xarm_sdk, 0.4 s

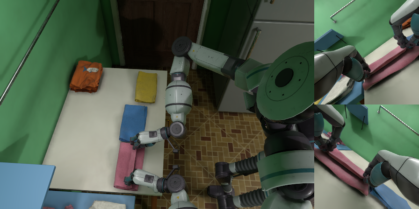R 650 -76 823, 55 4 -83, 82 14 55, 0, tips 19 47 153, 28 64 155, 6 66 154. L 649 110 826, 54 -5 -84, -83 14 -54, 0, tips 21 -50 153, 29 -64 155, 6 -65 154. Base. Camera 519 466 1963, 3 -59 -81, -100 -7 1
right.set_servo_cartesian([650.1, -75.7, 822.8, 146.4, 2.3, 97.9])
right.set_gripper_position(0)
right.move_thumb(18.8, 47.0, 153.1)
right.move_index(28.0, 64.1, 154.9)
right.move_middle(5.5, 65.5, 154.1)
left.set_servo_cartesian([648.9, 110.1, 826.5, -147.0, 2.0, -98.3])
left.set_gripper_position(0)
left.move_thumb(20.9, -50.2, 152.9)
left.move_index(29.2, -64.2, 155.1)
left.move_middle(5.9, -64.8, 153.9)
base.move(0.0, 0.0, 0.0)

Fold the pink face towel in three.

right.set_servo_cartesian([649.7, -76.4, 832.1, 152.0, 1.4, 98.0])
right.set_gripper_position(202)
right.move_thumb(21.3, 33.5, 153.3)
right.move_index(30.1, 82.7, 155.2)
right.move_middle(5.8, 81.8, 154.6)
left.set_servo_cartesian([648.7, 109.9, 835.6, -152.8, 1.5, -98.5])
left.set_gripper_position(188)
left.move_thumb(21.2, -33.7, 153.8)
left.move_index(29.3, -80.1, 155.2)
left.move_middle(5.7, -81.6, 154.8)
base.move(0.1, 0.0, 0.0)
